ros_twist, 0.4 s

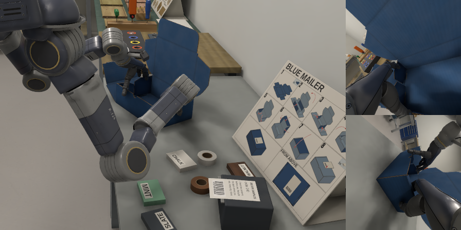R 547 -123 43, 60 8 -80, 2 99 12, 4, tips 14 43 123, 23 61 125, 7 62 124, -10 45 58, -22 42 51. L 524 82 68, 6 2 -100, -92 -38 -6, 96, tips 14 29 113, 21 -122 113, 5 -132 109, -13 -126 109, -29 -120 89. Base. Camera -312 -978 649, 62 64 -45, 74 -67 7

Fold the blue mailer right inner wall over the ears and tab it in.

right_twist: {linear: {x: 0.000, y: 0.000, z: 0.009}, angular: {x: 0.00, y: 0.00, z: 0.00}}
right_gripper: {position: 0.000}
right_thumb: {thumb_x: 0.000, thumb_y: 0.000, thumb_z: 0.000}
right_index: {index_x: 0.000, index_y: 0.000, index_z: 0.000}
right_middle: {middle_x: 0.000, middle_y: 0.000, middle_z: 0.000}
right_ring: {ring_x: 0.000, ring_y: 0.000, ring_z: 0.000}
right_little: {little_x: 0.000, little_y: 0.000, little_z: 0.000}
left_twist: {linear: {x: -0.011, y: 0.002, z: 0.022}, angular: {x: 0.05, y: -0.12, z: -0.01}}
left_gripper: {position: 0.096}
left_thumb: {thumb_x: 0.000, thumb_y: 0.000, thumb_z: 0.000}
left_index: {index_x: 0.000, index_y: 0.008, index_z: 0.005}
left_middle: {middle_x: 0.000, middle_y: 0.000, middle_z: 0.000}
left_ring: {ring_x: 0.000, ring_y: 0.019, ring_z: 0.014}
left_little: {little_x: 0.003, little_y: 0.017, little_z: 0.017}
cmd_vel: {linear: {x: 0.000, y: 0.000}, angular: {z: 0.000}}
